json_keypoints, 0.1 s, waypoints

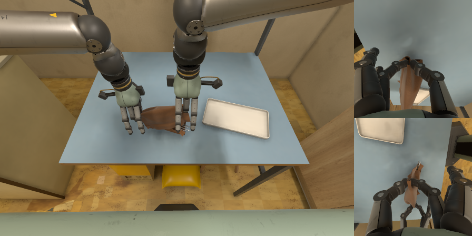R 467 -33 150, -1 0 -100, -100 5 1, 0, tips 0 -17 144, 23 78 145, 0 -1 145, -23 87 141. L 492 139 86, -1 -15 -99, 100 -4 0, 0, tips 0 1 143, 23 -78 145, 0 -16 144, -23 -77 145. Base. Camera 127 0 576, 57 -1 -82, -1 -100 0
{"right": {"points": [468.3, -32.6, 269.9, 477.4, -33.6, 149.9, 457.4, -32.6, 150.0], "thumb": [0.0, -17.2, 144.0], "index": [23.0, 78.1, 144.7], "middle": [0.0, -0.7, 144.7], "ring": [-23.0, 87.4, 141.1]}, "left": {"points": [492.4, 156.7, 205.1, 501.8, 138.2, 86.5, 481.8, 139.0, 86.4], "thumb": [0.0, 1.3, 143.0], "index": [23.0, -77.6, 145.0], "middle": [0.0, -16.2, 144.2], "ring": [-23.0, -77.5, 145.3]}, "base": [0.0, 0.0, 0.000]}

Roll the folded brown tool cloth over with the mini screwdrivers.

{"right": {"points": [469.3, -18.7, 296.2, 479.1, -19.2, 176.1, 458.1, -18.5, 176.2], "thumb": [0.0, 8.1, 131.6], "index": [23.0, 78.5, 144.4], "middle": [0.0, -33.1, 119.4], "ring": [-23.0, 89.1, 140.3]}, "left": {"points": [493.1, 168.3, 193.8, 502.1, 136.4, 78.1, 482.1, 137.2, 78.0], "thumb": [0.0, -20.7, 128.2], "index": [23.0, -77.2, 145.2], "middle": [0.0, 17.3, 125.5], "ring": [-23.0, -78.2, 144.8]}, "base": [0.5, 0.6, 0.000]}
